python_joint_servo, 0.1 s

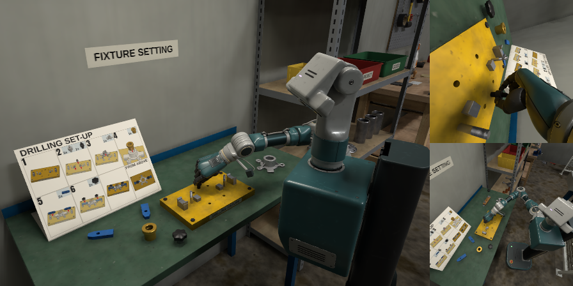R joints 62 72 -70 125 59 -39 -21, 520 -165 55, 58 -11 -81, 31 95 9, 7, tips 15 34 124, 16 67 125, 6 45 62, -10 43 56, -22 42 51. Torso joints 621. Base. Camera -58 656 678, 48 -77 -42, -85 -53 0
arm.servo_j([1.082, 1.258, -1.215, 2.188, 1.038, -0.675, -0.371])
arm.gripper.move(0.007)
arm.move_thumb(0.015, 0.034, 0.124)
arm.move_index(0.016, 0.067, 0.125)
arm.move_middle(0.006, 0.045, 0.062)
arm.move_ring(-0.010, 0.043, 0.056)
arm.move_little(-0.022, 0.042, 0.051)
torso.move(0.621)
base.move(0.000, 0.000, 0.000)

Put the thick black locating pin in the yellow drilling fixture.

arm.servo_j([1.063, 1.255, -1.221, 2.182, 1.014, -0.658, -0.365])
arm.gripper.move(0.000)
arm.move_thumb(0.017, 0.048, 0.119)
arm.move_index(0.017, 0.053, 0.120)
arm.move_middle(0.006, 0.045, 0.063)
arm.move_ring(-0.011, 0.043, 0.056)
arm.move_little(-0.021, 0.041, 0.051)
